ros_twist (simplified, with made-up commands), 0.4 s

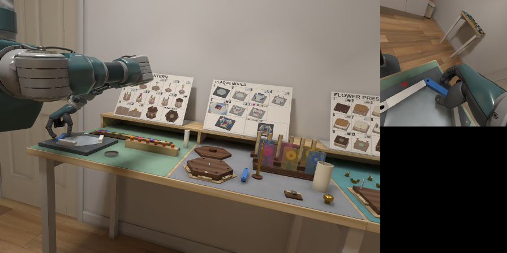R 353 214 43, 2 -3 -100, -66 75 -4, 37, tips 15 21 124, 23 73 125, 7 73 126, -10 41 66, -21 39 59. Base. Camera -257 -688 334, 89 41 -20, 44 -89 10

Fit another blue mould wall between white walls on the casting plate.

twist: {linear: {x: 0.006, y: -0.037, z: 0.149}, angular: {x: -0.01, y: 0.00, z: 0.12}}
gripper: {position: 0.038}
thumb: {thumb_x: 0.000, thumb_y: 0.000, thumb_z: 0.000}
index: {index_x: 0.000, index_y: 0.000, index_z: 0.000}
middle: {middle_x: 0.000, middle_y: 0.000, middle_z: 0.000}
ring: {ring_x: 0.000, ring_y: 0.000, ring_z: 0.000}
little: {little_x: 0.000, little_y: 0.000, little_z: 0.000}
cmd_vel: {linear: {x: 0.000, y: 0.000}, angular: {z: 0.000}}
